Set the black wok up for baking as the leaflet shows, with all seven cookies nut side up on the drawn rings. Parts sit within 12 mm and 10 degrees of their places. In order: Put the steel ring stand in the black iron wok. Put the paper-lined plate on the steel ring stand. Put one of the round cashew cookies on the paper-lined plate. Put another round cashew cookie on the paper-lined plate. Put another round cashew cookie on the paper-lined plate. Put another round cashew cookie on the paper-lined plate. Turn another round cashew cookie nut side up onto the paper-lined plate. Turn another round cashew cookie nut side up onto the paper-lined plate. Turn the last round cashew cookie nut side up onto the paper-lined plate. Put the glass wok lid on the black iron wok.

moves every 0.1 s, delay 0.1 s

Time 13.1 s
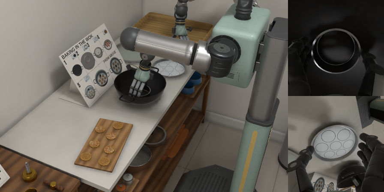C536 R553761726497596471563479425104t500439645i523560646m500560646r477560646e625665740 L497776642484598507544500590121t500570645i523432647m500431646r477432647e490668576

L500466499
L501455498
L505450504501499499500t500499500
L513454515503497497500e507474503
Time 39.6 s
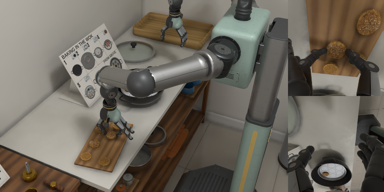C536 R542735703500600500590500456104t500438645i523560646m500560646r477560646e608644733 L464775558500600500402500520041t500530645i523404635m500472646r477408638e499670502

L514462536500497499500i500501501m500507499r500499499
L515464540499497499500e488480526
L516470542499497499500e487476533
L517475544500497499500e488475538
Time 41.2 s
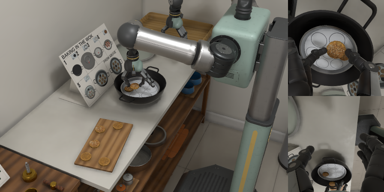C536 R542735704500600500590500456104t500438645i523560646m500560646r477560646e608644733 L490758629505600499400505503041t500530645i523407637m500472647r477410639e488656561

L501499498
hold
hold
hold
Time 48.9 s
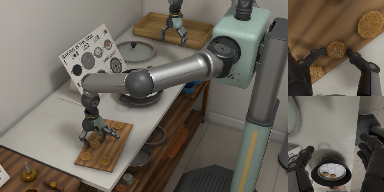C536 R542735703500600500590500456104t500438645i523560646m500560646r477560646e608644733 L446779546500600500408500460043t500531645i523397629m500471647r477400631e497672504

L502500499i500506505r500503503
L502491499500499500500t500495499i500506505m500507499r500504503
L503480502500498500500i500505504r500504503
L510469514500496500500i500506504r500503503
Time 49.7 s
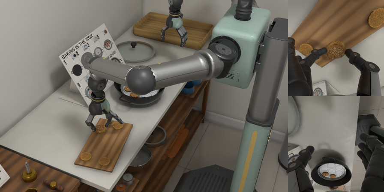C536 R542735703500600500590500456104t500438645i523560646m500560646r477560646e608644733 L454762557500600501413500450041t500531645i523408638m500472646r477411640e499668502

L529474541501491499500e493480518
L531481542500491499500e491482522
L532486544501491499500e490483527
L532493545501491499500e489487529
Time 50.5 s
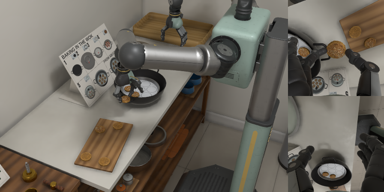C536 R542735704500600500590500456104t500438645i523560646m500560646r477560646e608644733 L481751595502600502430503429041t500531645i523413640m500472646r477411640e492656522

L532499544501491499500e492497542
L532500545501491499500e494497545
L533500546501492500500
L531504543501492500500
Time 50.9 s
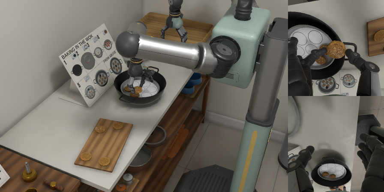C536 R542735704500600500590500456104t500438645i523560646m500560646r477560646e608644733 L495751615503600503440504420041t500531645i523413640m500472646r477411640e488654541

L528510539501493499500
L518518524501495499500
L508522510
L503515501
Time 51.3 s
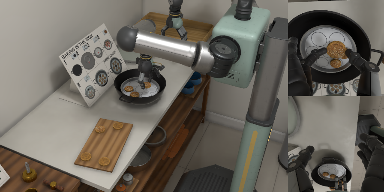C536 R542735704500600500590500456104t500438645i523560646m500560646r477560646e608644733 L505757629503600503448504415041t500531645i523413640m500472646r477411640e487658558

hold
hold
hold
hold
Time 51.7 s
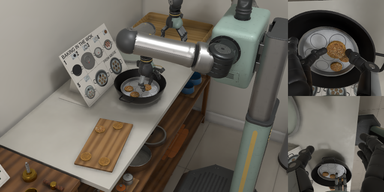C536 R542735704500600500590500456104t500438645i523560646m500560646r477560646e608644733 L506760629503600504447505415041t500531645i523413640m500472646r477411640e487661560

hold
L500500498
L499500497
hold
hold
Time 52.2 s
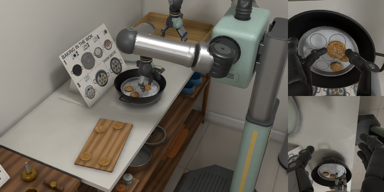C536 R542735704500600500590500456104t500438645i523560646m500560646r477560646e608644733 L505760629503600504447505415041t500531645i523413640m500472646r477411640e487661559

hold
L501508499e500503504
L501516499e499507504
L500519499
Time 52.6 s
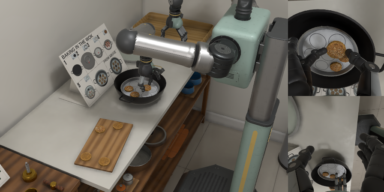C536 R542735704500600500590500456104t500438645i523560646m500560646r477560646e608644733 L505761629503600504447505415041t500531645i523413640m500472646r477411640e487661559

L500517499
L501514499
L501510499
L501506499
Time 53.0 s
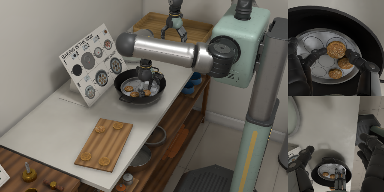C536 R542735704500600500590500456104t500438645i523560646m500560646r477560646e608644733 L505769629503600504447505415041t500531645i523413640m500472646r477411640e486666561

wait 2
Lt500497500i500501501m500505499r500496497
Lt500499500i500501500m500502500r500499499
Lt500501500i500501500m500499500r500499500
Li500500499
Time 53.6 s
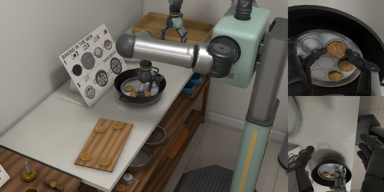C536 R542735704500600500590500456104t500438645i523560646m500560646r477560646e608644733 L505770629503600504447505415042t500531645i523413640m500472647r477412640e486667561

Lt500501500i500499500m500499500
Lt500502500m500499500
Lt500504500m500497500r500501501
Lt500504500
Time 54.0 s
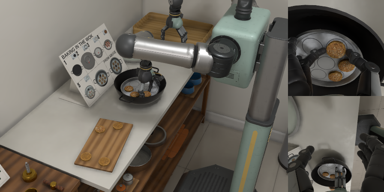C536 R542735704500600500590500456104t500438645i523560646m500560646r477560646e608644733 L505770629503600504447505415044t500532645i523412640m500470647r477411640e486667561

Lt500504500
Lt500503500r500499500
L501497499t500501500
L501488499
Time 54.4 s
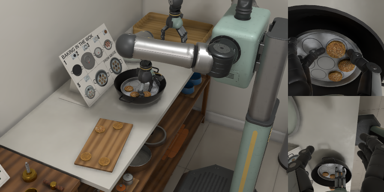C536 R542735704500600500590500456104t500438645i523560646m500560646r477560646e608644733 L505770629503600504447505415051t500535645i523412640m500467647r477412640e486667561

L500475499t500499500i500497498r500496497
L497462496501503500500i500492494m500499500r500493495
L494456492500508500500i500489492r500489491e504470487
L487466484500517501500i500490492r500490493
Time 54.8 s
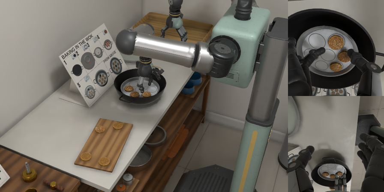C536 R542735704500600500590500456104t500438645i523560646m500560646r477560646e608644733 L504758628503600505444506417051t500535645i523407637m500467647r477409639e487662558

L481483477500526501500i500493494r500494495
L478494474499530500500i500496496r500496497
L477498474499530501500i500497498r500495495
L477500473500530501500r500495496
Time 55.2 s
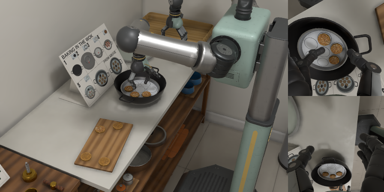C536 R542735704500600500590500456104t500438645i523560646m500560646r477560646e608644733 L496751619503600503417505444051t500535645i523399630m500467647r477401633e488654548

L478499473500531501500e503494480
L478499474499531501500
L478499474499531501500
L478500474500530501500
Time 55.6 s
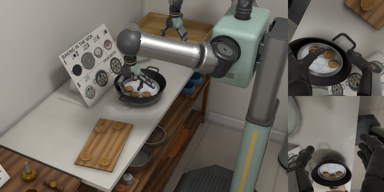C536 R542735704500600500590500456104t500438645i523560646m500560646r477560646e608643733 L486751608503600502401503487051t500535645i523397629m500467647r477397629e489651539

L478500473500530501500
L477500473500530501500e505495485
L476501472500531501500
L475504471500530502500
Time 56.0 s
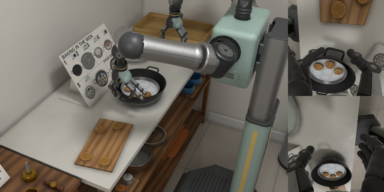C536 R542735704500600500590500456104t500438645i523560646m500560646r477560646e608644733 L475751596502600501405502532051t500535645i523397629m500467647r477397629e491650530

L471509467500530502500e502508483
L470516465499526501500e500516483
L470522464499519500500e499523484
L471528466500511500500e499525486
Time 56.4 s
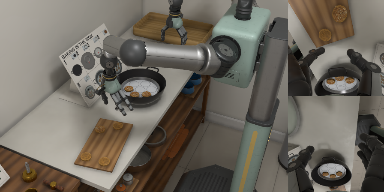C536 R542735704500600500590500456104t500438645i523560646m500560646r477560646e608643733 L462757582501600500426501567051t500535645i523397629m500467647r477397629e492653522

L474530470500505501500e498522493
L480526476e498519496
L487518484e498518498
L494509491
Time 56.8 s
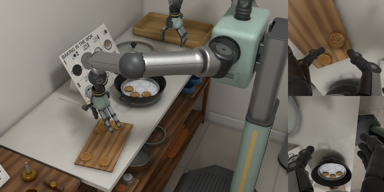C536 R542735703500600500590500456104t500438645i523560646m500560646r477560646e608644733 L451769570501600500431501572051t500535645i523397629m500467647r477397629e492662518

L499502497
hold
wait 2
L501499501
L502499502
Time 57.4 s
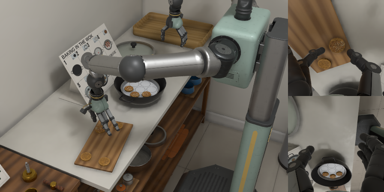C536 R542735703500600500590500456104t500438645i523560646m500560646r477560646e608644733 L450770569500600500431500572051t500535645i523397629m500467647r477397629e492665517

hold
hold
hold
L501510500t500503500m500497500
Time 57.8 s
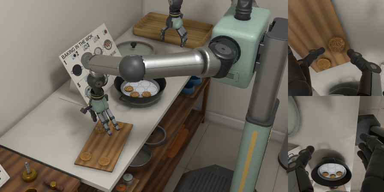C536 R542735703500600500590500456104t500438645i523560646m500560646r477560646e608644733 L450770569500600500431500572051t500535645i523397629m500467647r477397629e492665517

L501520501
L501521500
L501515500
L501508500
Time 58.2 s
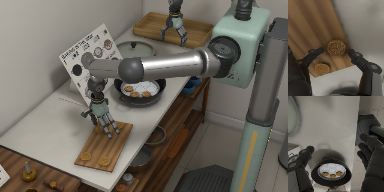C536 R542735703500600500590500456104t500438645i523560646m500560646r477560646e608644733 L450777569500600500431501572055t500537645i523397629m500464647r477397629e491669519

hold
hold
hold
Lt500499500m500502500
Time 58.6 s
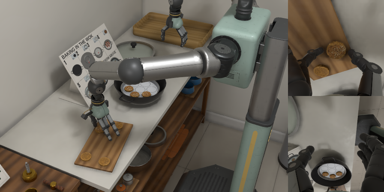C536 R542735703500600500590500456104t500438645i523560646m500560646r477560646e608644733 L450779569500600500431500572056t500537644i523397629m500464646r477397629e490669519

Lt500495500m500505500
Lt500492500m500509500
Lt500489500m500512500
Lt500498500m500503500
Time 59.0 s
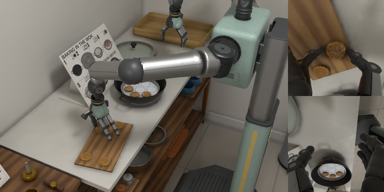C536 R542735704500600500590500456104t500438645i523560646m500560646r477560646e608644733 L450779570500600500431500572050t500534645i523397629m500467646r477397629e490669519

Lt500495500i500503502m500506499r500503503
L502500498i500505504m500506499r500505505
L502492498t500495500i500506505r500507505
L502481501500498500500t500495499i500506505r500506505
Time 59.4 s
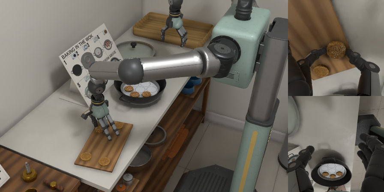C536 R542735704500600500590500456104t500438645i523560646m500560646r477560646e608644733 L450778570500600500431500572042t500531645i523401632m500472646r477401632e490669519

L506469512500493500500t500494499i500506505m500506499
L512464523500489499500i500506504
L515462531499488499500i500503502r500500499
L516464534499487499500
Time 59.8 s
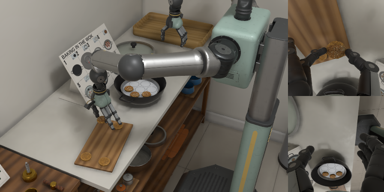C536 R542734703500600500590500456104t500438645i523560646m500560646r477560646e608644733 L453765576501600500423500563041t500530645i523408638m500471646r477406636e491665519

L518468539499486499500i500503502e495484525
L519473541500486499500e495481531
L521482543500487499500e495484536
L522489545500487499500e495490538
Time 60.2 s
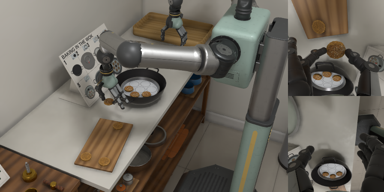C536 R542735704500600500590500456104t500438645i523560646m500560646r477560646e608644733 L461753593502600500411502546041t500530645i523411639m500471646r477411640e489658528

L523495548500486499500e496492542
L522498548500486499500e498493544
L522499547500487500500e499498543
L522499547500487500500e500503542
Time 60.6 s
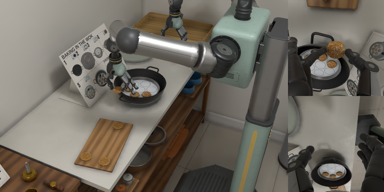C536 R542735704500600500590500456104t500438645i523560646m500560646r477560646e608644733 L471751614503600499404503527041t500530645i523411640m500471646r477411640e488653546

L523499547500487499500e502505543
L523500547500487499500e505504544
L522499546500487500500e509499545
L522500547501487500500e511500545
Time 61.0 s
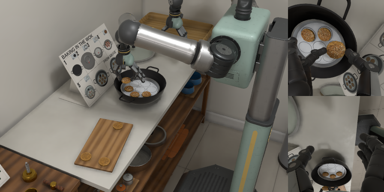C536 R542735704500600500590500456104t500438645i523560646m500560646r477560646e608644733 L481751635504600499400505507041t500530645i523411640m500471646r477411640e489654564

L521506544501488499500e511508543
L519513538500490499500
L513519525500493500500
L505520509
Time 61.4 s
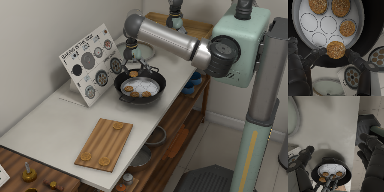C536 R542735704500600500590500456104t500438645i523560646m500560646r477560646e608643733 L489755654506600500401506491041t500530645i523411640m500471646r477411640e494657583

L501513500501499500500
hold
hold
hold
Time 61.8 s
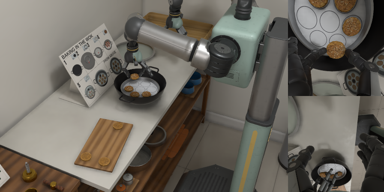C536 R542735704500600500590500456104t500438645i523560646m500560646r477560646e608643733 L490760655506600500401506489041t500530645i523411640m500471646r477411640e495661585

hold
hold
L500500497
hold
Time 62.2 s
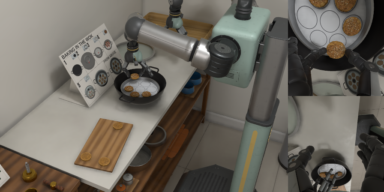C536 R542735704500600500590500456104t500438645i523560646m500560646r477560646e608643733 L490760655505600500401505489041t500530645i523411640m500471646r477411640e495661585

L500499497
hold
hold
hold
L500508499
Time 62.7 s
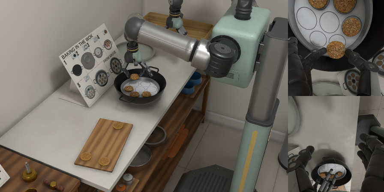C536 R542735704500600500590500456104t500438645i523560646m500560646r477560646e608643733 L489760655505600500401505489041t500530645i523411640m500471646r477411640e494661585

L500516499
L500519499
L499517499
L500514499
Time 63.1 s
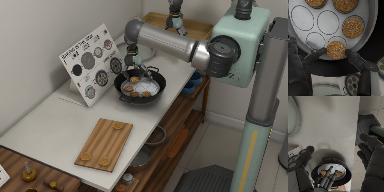C536 R542735704500600500590500456104t500438645i523560646m500560646r477560646e608643733 L489765655506600500401506489041t500530645i523411640m500471646r477411640e494664586

L501510498
L501505499
hold
hold
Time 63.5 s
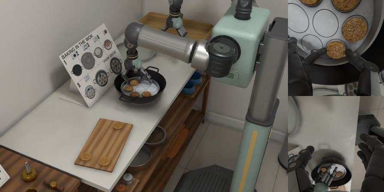C536 R542735704500600500590500456104t500438645i523560646m500560646r477560646e608643733 L489770655505600500401505489041t500530645i523411640m500471646r477411640e494667587

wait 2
Lt500497499m500505499r500496497
Lt500499500m500502500r500499499
Lt500501500m500499500r500499500
hold
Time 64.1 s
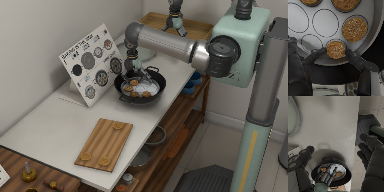C536 R542735704500600500590500456104t500438645i523560646m500560646r477560646e608644733 L489770655505600500401505489042t500530645i523411640m500471647r477411640e494667587

Lt500501500m500499500
Lt500502500
Lt500504500m500497500r500502501
Lt500505500
